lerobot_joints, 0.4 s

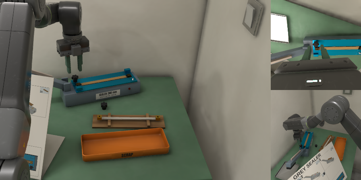R joints -24 60 48 0 72 154, 705 216 121, 0 0 -100, 76 -64 0, 32. Torso joints 470. Base. Camera -238 -389 780, 78 29 -56, 38 -92 5
{"j1.pos": -24.0, "j2.pos": 60.4, "j3.pos": 47.8, "j4.pos": -0.2, "j5.pos": 71.8, "j6.pos": 154.2, "grip.pos": 29, "t1.pos": 470.0, "forward.pos": 0.0, "left.pos": 0.0, "turn_left.pos": 0.0}

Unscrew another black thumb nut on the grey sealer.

{"j1.pos": -24.0, "j2.pos": 62.0, "j3.pos": 48.6, "j4.pos": -0.1, "j5.pos": 69.4, "j6.pos": 154.2, "grip.pos": 29, "t1.pos": 470.0, "forward.pos": 0.0, "left.pos": 0.0, "turn_left.pos": 0.0}
